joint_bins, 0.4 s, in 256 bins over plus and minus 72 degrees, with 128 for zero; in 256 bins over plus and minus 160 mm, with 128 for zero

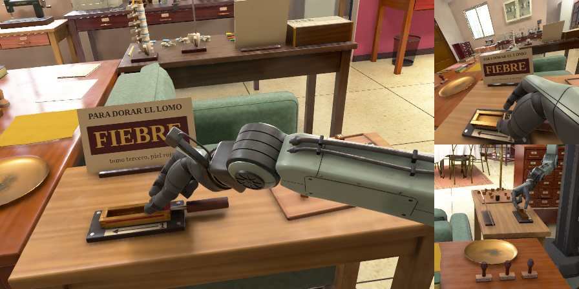R joints -53 6 85 -26 -40 93, 492 488 833, 13 71 -69, 98 -20 -2, 16, tips 20 31 149, 21 78 150, 9 54 76, -13 51 69. Torso joints 696. Camera -24 452 1213, 86 -15 -49, -21 -98 -7

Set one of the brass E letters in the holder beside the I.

138 125 140 155 123 91 47 128 129 128 128 128 128 128 126 134 128 128 132 128
